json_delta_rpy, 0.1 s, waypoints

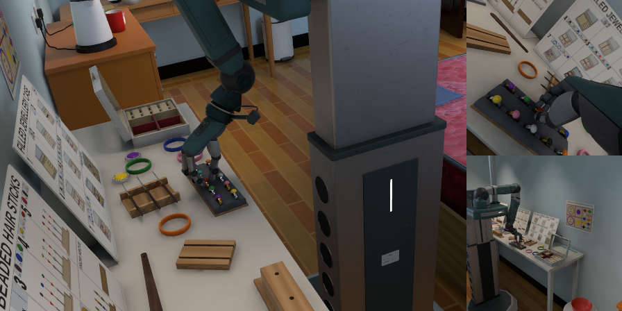R 20 358 38, 0 0 -100, -7 100 0, 8, tips 15 36 124, 24 59 125, 7 59 125. Base. Camera -958 533 615, 86 -21 -47, -31 -94 -14

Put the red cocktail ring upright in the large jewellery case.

{"arm": {"position": {"x": 0.0, "y": 0.0, "z": 25.0}, "rotation": {"roll": 0.1, "pitch": 0.1, "yaw": 0.5}, "grip": 0.05, "thumb": {"thumb_x": -0.2, "thumb_y": 2.5, "thumb_z": -0.9}, "index": {"index_x": -0.5, "index_y": -0.3, "index_z": 0.0}, "middle": {"middle_x": -0.1, "middle_y": -1.8, "middle_z": -0.8}}, "base": {"forward": 0.1, "left": 0.0, "turn_left": 0.0}}
